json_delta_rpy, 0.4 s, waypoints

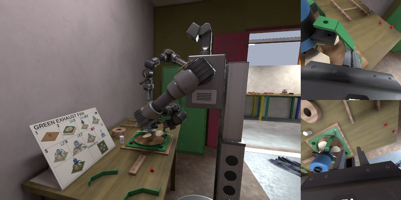R 486 -210 301, -7 1 -100, -10 -100 0, 36. L 313 -90 93, 62 -53 -58, -65 -76 0, 3. Base. Camera 51 950 459, 34 -93 -14, -94 -34 0

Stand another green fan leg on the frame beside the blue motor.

{"right": {"position": {"x": 0.0, "y": 0.4, "z": 0.2}}, "left": {"position": {"x": -0.5, "y": -0.3, "z": -6.6}, "grip": 0.00}, "base": {"forward": -0.1, "left": 0.0, "turn_left": 0.0}}
